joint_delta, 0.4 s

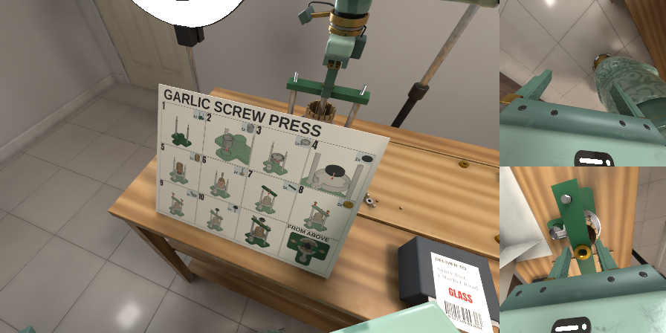R joints -55 141 59 73 143 -99 2, 594 -311 1009, 0 -1 -100, 83 -56 0, 46. L joints -35 32 7 125 56 -95 41, 193 363 656, 0 0 -100, 0 -100 0, 110. Torso joints 273. Base. Camera 167 -18 1302, 61 -14 -78, -23 -97 0

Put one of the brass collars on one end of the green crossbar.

R579451480555541444523500 L500500500501499500500500 B500500500
